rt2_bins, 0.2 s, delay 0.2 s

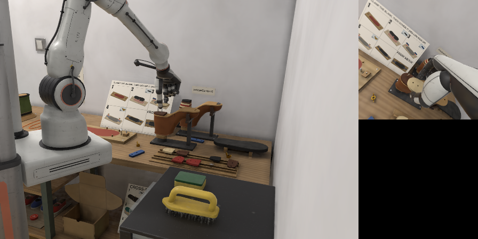R 612 120 227, -1 0 -100, 88 48 0, 29, tips 22 32 176, 22 101 178, 9 64 89, -14 61 79, -31 59 72. Base. Camera -328 -963 577, 67 69 -29, 72 -69 5

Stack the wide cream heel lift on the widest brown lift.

0 132 135 128 128 128 128 230 128 128 128 128 128 128 128 128 128 128 128 128 128 128 128 128 128 128
